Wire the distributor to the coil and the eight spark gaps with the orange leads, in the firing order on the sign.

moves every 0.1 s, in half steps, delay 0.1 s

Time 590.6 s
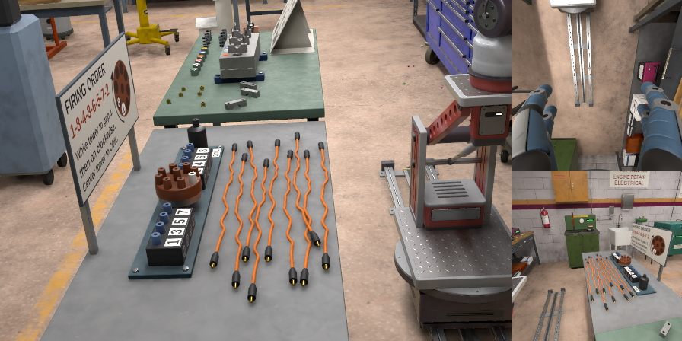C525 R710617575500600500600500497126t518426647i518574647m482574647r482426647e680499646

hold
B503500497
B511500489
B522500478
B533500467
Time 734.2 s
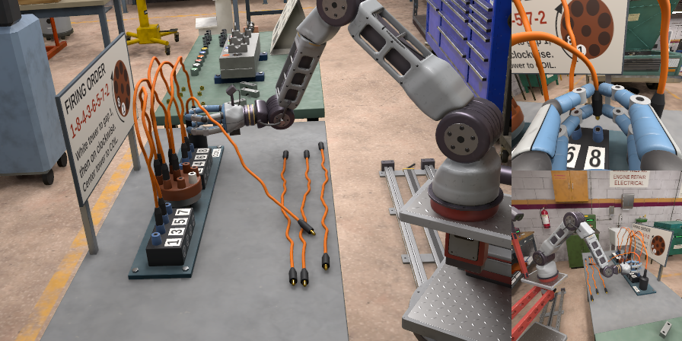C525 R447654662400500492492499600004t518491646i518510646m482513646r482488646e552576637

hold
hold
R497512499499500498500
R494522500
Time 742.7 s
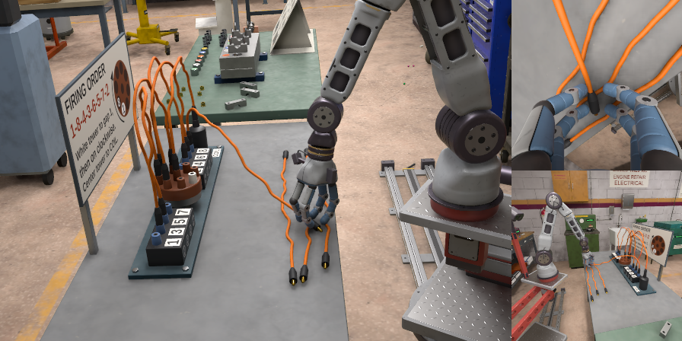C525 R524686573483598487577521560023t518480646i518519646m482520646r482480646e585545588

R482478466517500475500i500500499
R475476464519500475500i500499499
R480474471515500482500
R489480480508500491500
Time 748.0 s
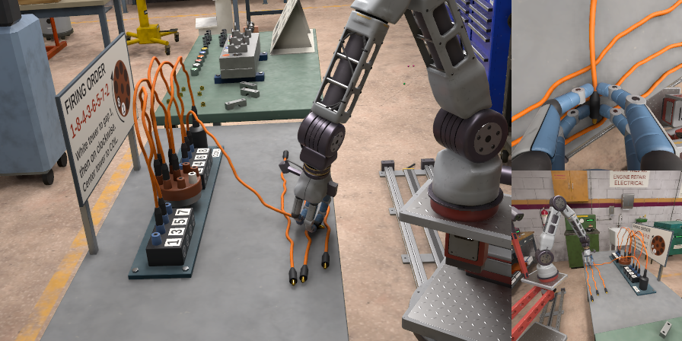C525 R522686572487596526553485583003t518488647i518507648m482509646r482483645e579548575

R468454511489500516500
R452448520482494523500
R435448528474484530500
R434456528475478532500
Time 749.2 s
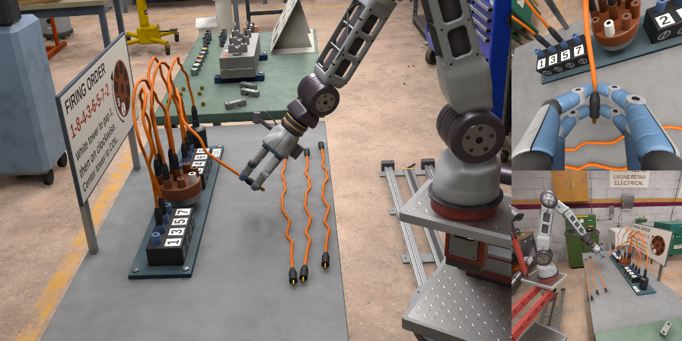C525 R488662583431572492516526595003t518488647i518507648m482509646r482483645e591543591

R429466528516494549500t501524487i500467478m500470482r500528486
R426462525521498552500t500526485i500464475m500467479r500531484
R425462521524504553500t501527485i500462474m500465478r500533483
R427464516526508553500
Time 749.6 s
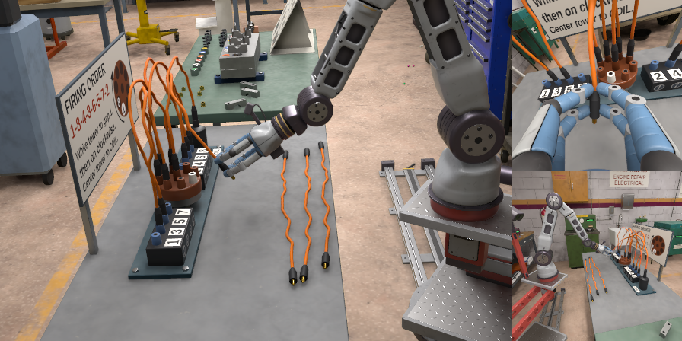C525 R473654589411546497505517598003t518488647i518507648m482509646r482483645e582546592

R432468510526512553500
R435474502525514549500
R437482495520514540500
R442490492511510528500
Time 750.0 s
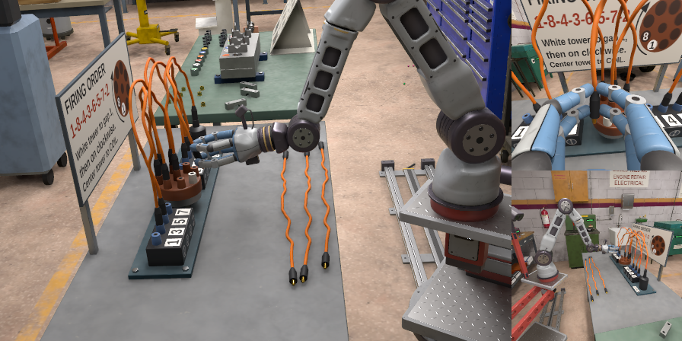C525 R458647591401512510510502599003t518488647i518507648m482509646r482483645e565554588

R452500495505504515500
R466504499501502508500
Rt500522488i500469480m500472484r500526488
Rt500520490i500471483m500475486r500523490
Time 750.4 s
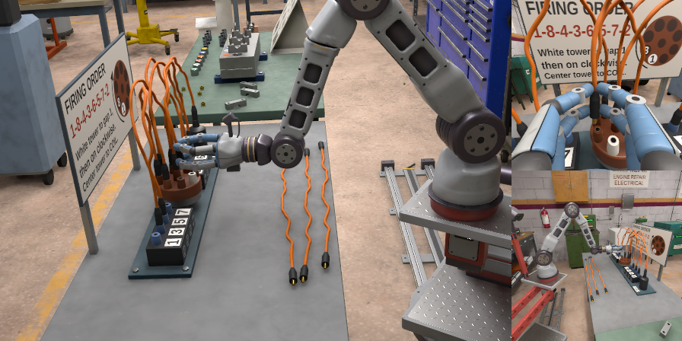C525 R449646590401501514514500599003t518488647i518507648m482509646r482483645e555561586

hold
hold
R495512504508498504500
R491524505513498508500
R491528505511500509500
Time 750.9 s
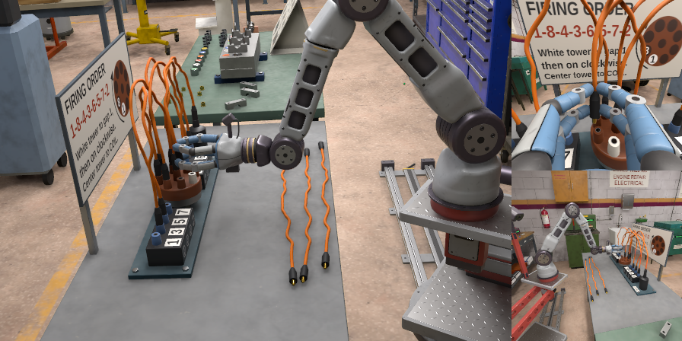C525 R449647590401500513513499599003t518488647i518507648m482509646r482483645e553562586

R494518502509500508500
R496514501
R498512501
hold
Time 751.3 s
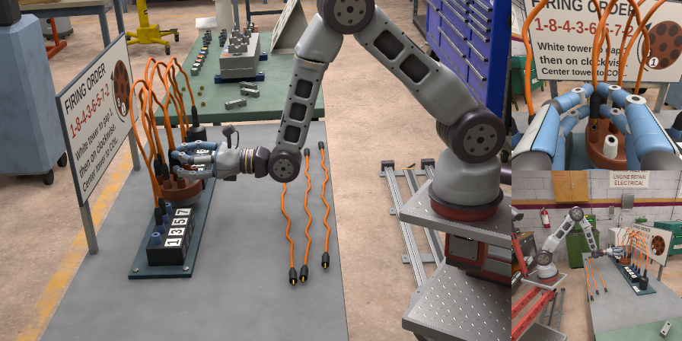C525 R448651591401494513513493599003t518488647i518507648m482509646r482483645e546568586

hold
hold
R500502500
R500508500
R500512500
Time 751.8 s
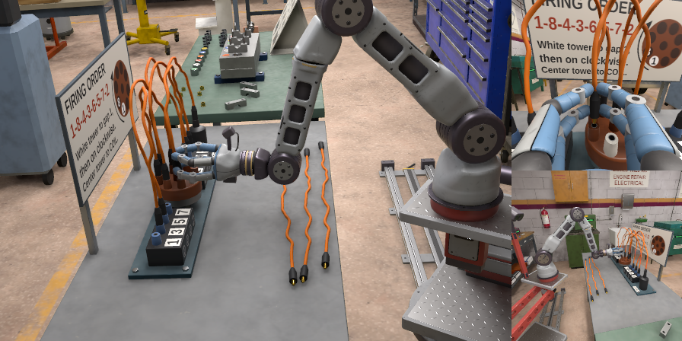C525 R448652591401494513513493599003t518488647i518507648m482509646r482483645e546568586

R500512500
R500512500
hold
Rt501523488i500468480m500471483r500527487
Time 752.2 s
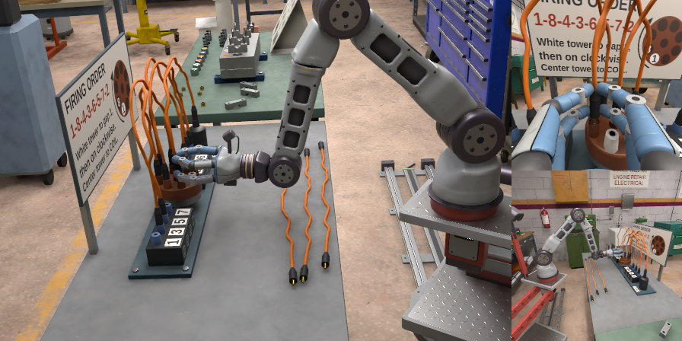C525 R448654591401494513513493599003t518488647i518507648m482509646r482483645e544570586

Rt501525487i500465477m500468481r500530485
Rt501527485i500462474m500465478r500533483
hold
R500506500
hold
R500512500
R502516499
hold
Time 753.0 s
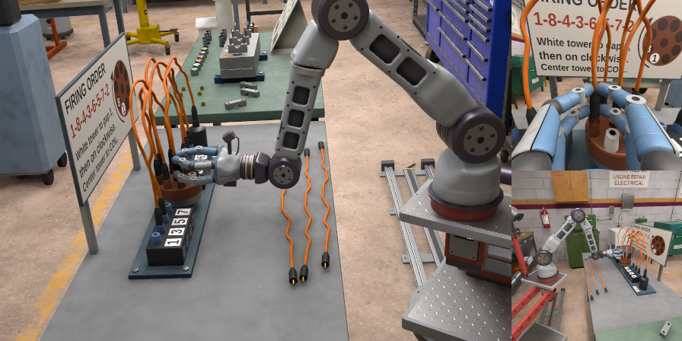C525 R448654591401494513513493599003t518488647i518507648m482509646r482483645e543571586

R501510502
hold
hold
R500508500i500463474m500466478
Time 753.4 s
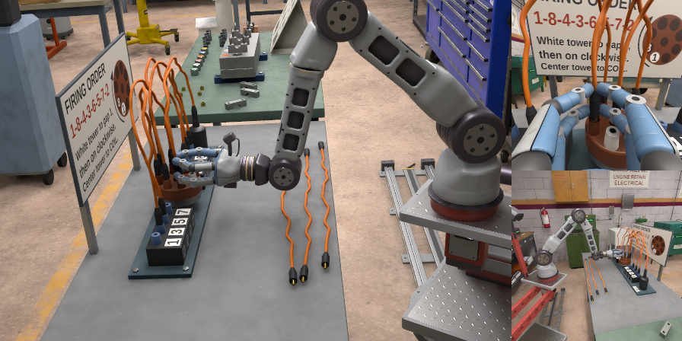C525 R448655591401493513513493599003t518488647i518507648m482509646r482483645e543571586

R500506500t500521489i500472482m500474485r500526488
R500504500t500506496i500492493m500493495r500511496
R500502500499500498500t500494499i500510499m500508500r500499501
R503500497491500492500t500491500i500513500m500511501r500497502
R504498494485500486500t500490501i500514500m500511501r500496501
R503496497488500489500t500495501i500508501m500507501r500497501
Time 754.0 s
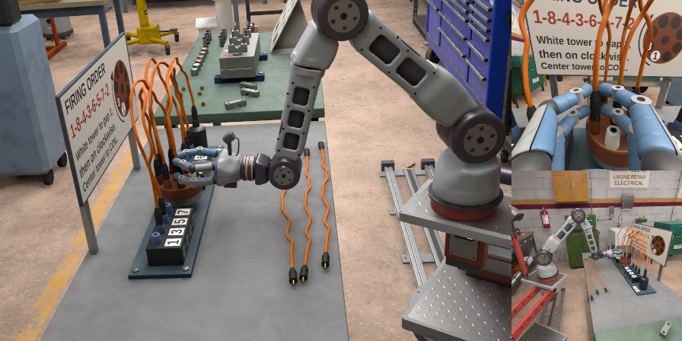C525 R448655591401496513513495599013t518484646i518513646m482515646r482482646e544570585

Ri500502500m500502500r500499500
R500500500
Rm500499500
hold
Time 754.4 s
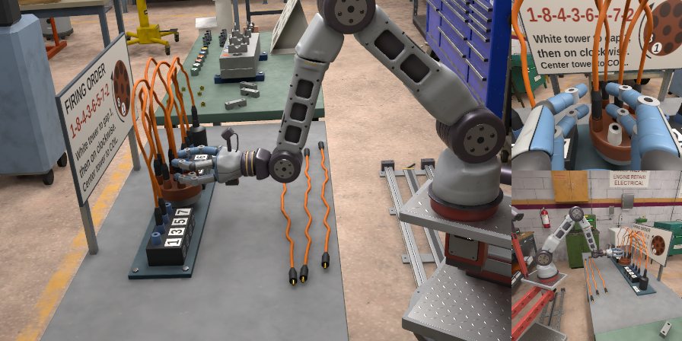C525 R448655590401502513513500599025t518479647i518521647m482521647r482480647e547567585

Rt500503500i500498500m500498500r500503500
Rt500506500i500495500m500495500r500505500
Ri500495500r500505500
Rt500506500i500495500m500495500r500506500
Rt500506500i500495500m500495500r500506500
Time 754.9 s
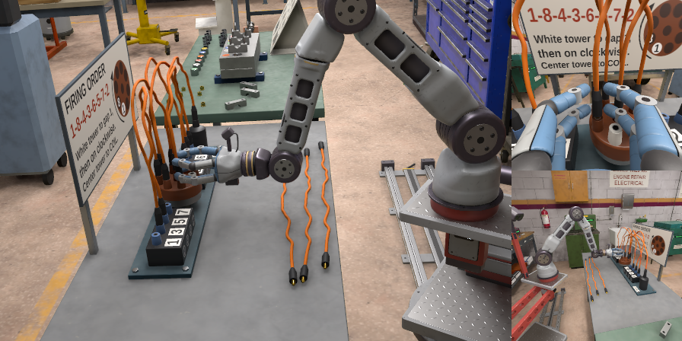C525 R448655590401502513513500599017t518484647i518517647m482517647r482483647e547567585

Rt500505500i500495500m500495500r500506500
Rt500506500i500495500m500500499r500500499
Rt500505500i500495500m500500499r500500499
Ri500495500
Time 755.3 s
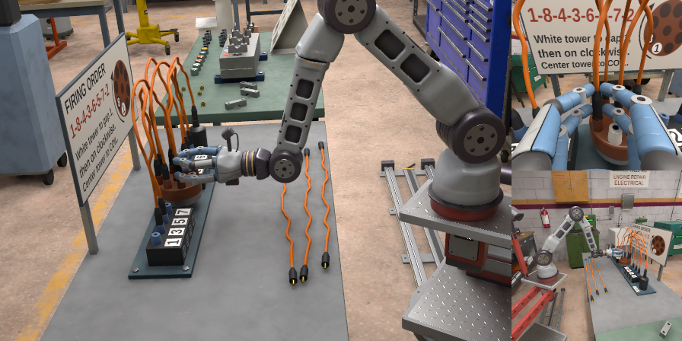C525 R448655590401502513513500599005t518490647i518512647m482515647r482486648e547567585

Rt500507497i500491496m500489497r500511496
Rt500517491i500477488m500475490r500525489
Rt501520488i500472484m500471486r500530485
R500502500t501520489r500528486
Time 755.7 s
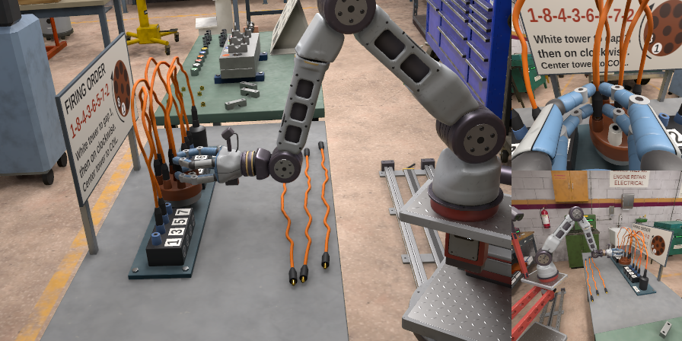C525 R448655590401501513513500599003t518492647i518511647m482514647r482487646e547567585

R500508500
R500518500
R502526499t501522488i500469482m500469484r500530484
R502532499t500524486i500466479m500466481r500534481
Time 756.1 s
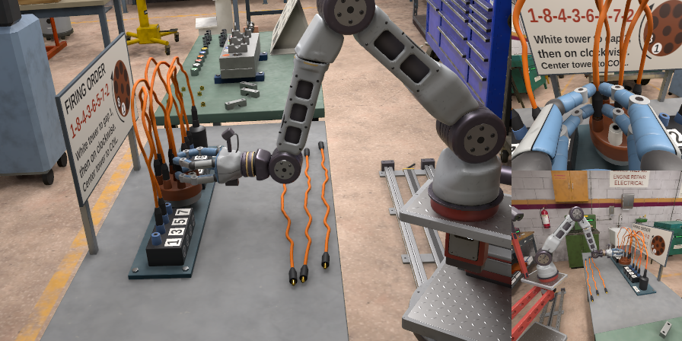C525 R448655590401501513513500599003t518492647i518511647m482514646r482488646e546568585

R502532499t500526484i500463476m500463478r500536478
R502528499
hold
R501520502
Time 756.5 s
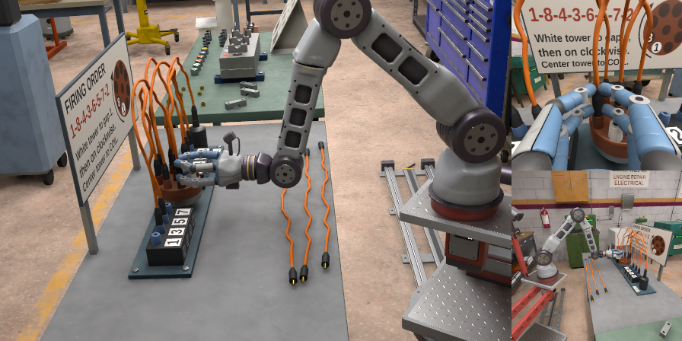C525 R448657590401499513513500599003t518492647i518511647m482514646r482489646e544570585

R499508503
R498498501
R498496501
R498496501
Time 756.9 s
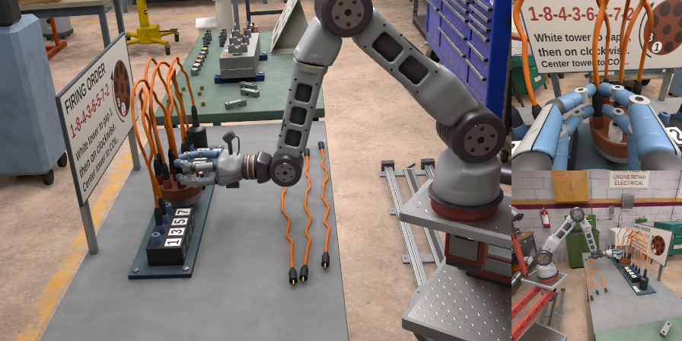C525 R448656590401501513513500599002t518492647i518511647m482514646r482489646e545569585

Rt501523487i500467481m500467482r500532482
R498496501t501525485i500465478m500465480r500535479
Rt501526484i500464476m500463478r500536477
hold
hold
R498494501
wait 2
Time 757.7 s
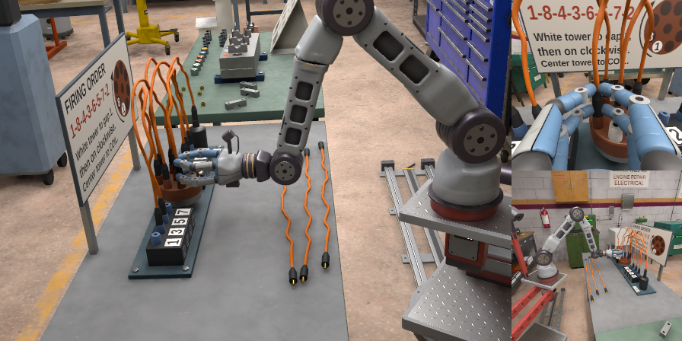C525 R448656590401502513513500599002t518492647i518511647m482514646r482489646e546568585

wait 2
Rt501525485i500464478m500464479r500535479
R498496501t501516490i500475485m500474486r500525486
Rt501500497i500495496m500493496r500506496
R503496501t501489500i500508500m500505500r500493500
R515492501499500498500t501488500i500511500m500507500r500492500
R530490503501500496500t500488501i500512501m500507500r500492500
R546490517504502488500t500496501i500506501m500504501
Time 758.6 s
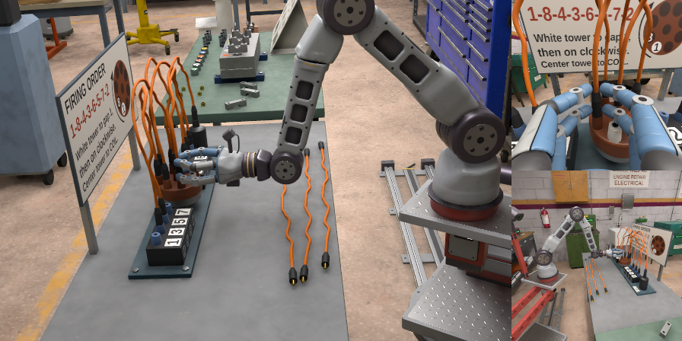C525 R449655590401502513513500599015t519484646i518515646m482517646r482484646e547567585

R555490532513502481500i500501500r500499500
R557492553525502467500i500499500
R554498567535498453500t500501500m500499500
R549500572539494447500
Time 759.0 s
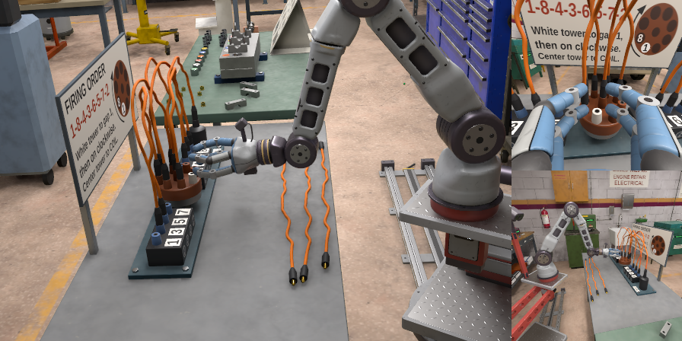C525 R460654597402514515513489598025t519479647i518520646m482521647r482479646e558558589

R543504572541490446500
R540506575541486446500
R541506579539484447500
R542508581535482446500
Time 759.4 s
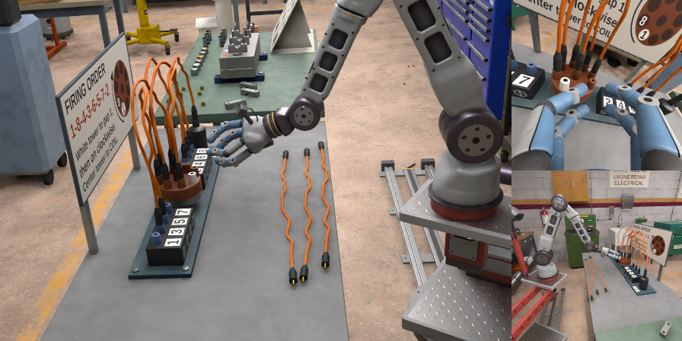C525 R469655612412544518497458590024t519480647i518520646m482520647r482480646e575549596

R542510581533478447500
R543512585529476448500
R543514587527474449500
R546512588525470449500
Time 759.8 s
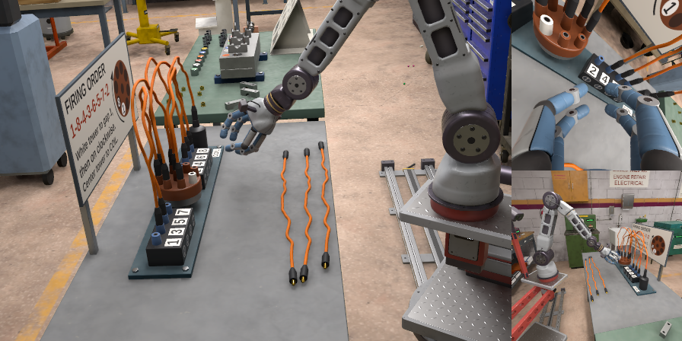C525 R478658629430569520466443575024t519480647i518520646m482520647r482480646e584545601

R548512587521466449500
R550514587515462449500
R549514585511458450500
R550514580507454451500
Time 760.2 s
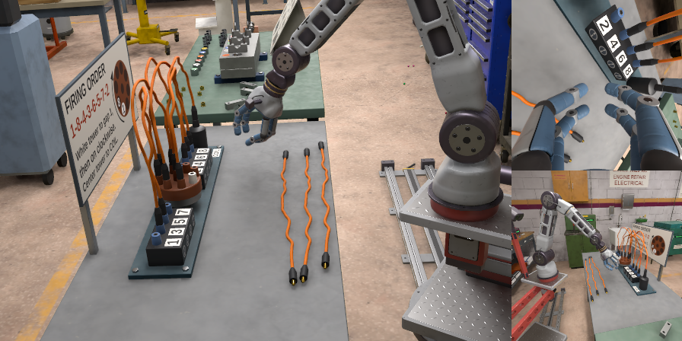C525 R488661647453587518431452554024t519480647i518520646m482520647r482480646e584546607

R550512576503452453500
R552512573500450456500
R555512570494452458500
R552514563492462465500
